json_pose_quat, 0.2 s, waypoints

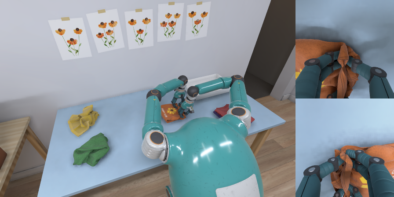R 422 -105 23, 14 13 -98, 1 99 14, 0, tips 0 -8 142, 12 9 144, -12 9 144. L 537 -111 23, -1 13 -99, -1 -99 -13, 3, tips 0 9 142, 12 -10 145, -12 -11 144. Base. Camera -324 360 843, 77 -21 -60, -30 -95 -6
{"right": {"position": [0.422, -0.105, 0.023], "rotation": [0.069, 0.008, 0.995, 0.067], "gripper": 0.000, "thumb": [0.000, -0.008, 0.142], "index": [0.012, 0.009, 0.144], "middle": [-0.012, 0.009, 0.144]}, "left": {"position": [0.537, -0.111, 0.023], "rotation": [0.065, -0.998, 0.007, 0.003], "gripper": 0.003, "thumb": [0.000, 0.009, 0.142], "index": [0.012, -0.010, 0.145], "middle": [-0.012, -0.011, 0.144]}, "base": [0.000, 0.000, 0.000]}

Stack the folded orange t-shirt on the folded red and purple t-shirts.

{"right": {"position": [0.421, -0.094, 0.038], "rotation": [0.047, 0.005, 0.997, 0.055], "thumb": [0.000, 0.016, 0.127], "index": [0.012, -0.011, 0.134], "middle": [-0.012, -0.011, 0.135]}, "left": {"position": [0.538, -0.099, 0.037], "rotation": [0.052, -0.999, 0.004, 0.016], "gripper": 0.000, "thumb": [0.000, -0.015, 0.127], "index": [0.012, 0.011, 0.134], "middle": [-0.012, 0.009, 0.135]}}
